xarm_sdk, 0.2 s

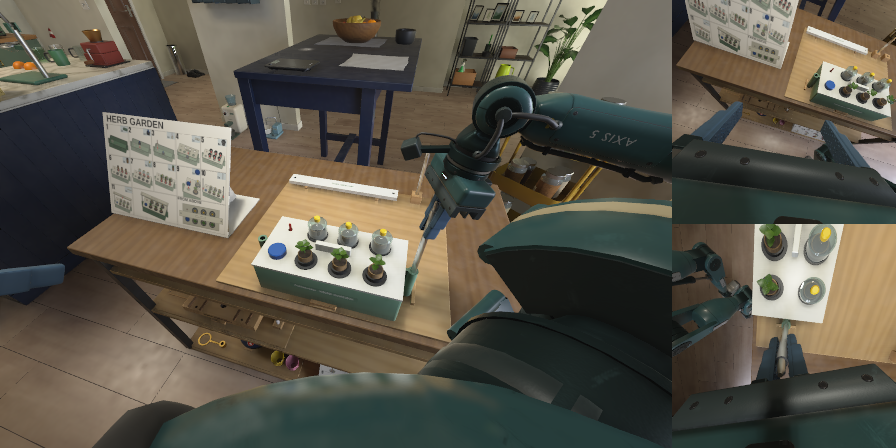R 261 -365 219, 9 15 -98, 86 -52 0, 11. L 429 149 319, 50 -51 -70, -71 -71 1, 110. Base. Head -35 44. Camera 97 -48 532, 59 -42 -69, -58 -82 0
right.set_servo_cartesian([261.5, -365.5, 219.3, -179.8, -10.0, 58.8])
right.set_gripper_position(86)
left.set_servo_cartesian([428.9, 148.9, 319.1, 179.4, -45.2, -44.6])
left.set_gripper_position(850)
base.move(0.0, 0.0, 0.0)
head.move(-35.1, 43.5)

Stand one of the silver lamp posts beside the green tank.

right.set_servo_cartesian([261.2, -364.5, 216.9, -179.5, -10.2, 58.8])
right.set_gripper_position(3)
left.set_servo_cartesian([428.8, 148.9, 319.1, 179.4, -45.2, -44.6])
